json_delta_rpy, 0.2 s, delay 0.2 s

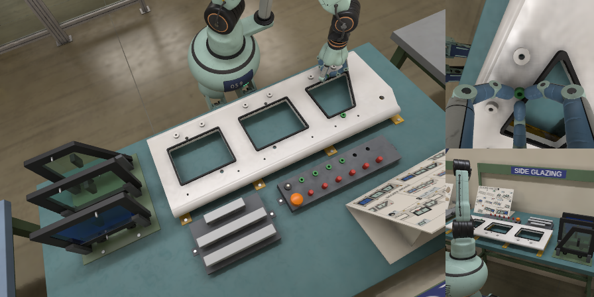R 291 249 56, 0 0 -100, 100 -3 0, 17, tips 0 -18 132, 14 8 132, -14 8 132. Base. Camera 809 -328 866, -46 11 -88, 43 90 -11

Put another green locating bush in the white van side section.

{"arm": {"position": {"x": 1.9, "y": -0.8, "z": 5.0}, "grip": 0.16, "thumb": {"thumb_x": 0.0, "thumb_y": -1.8, "thumb_z": -0.2}, "index": {"index_x": 2.0, "index_y": 0.8, "index_z": -0.2}, "middle": {"middle_x": -1.9, "middle_y": 0.8, "middle_z": -0.2}}}
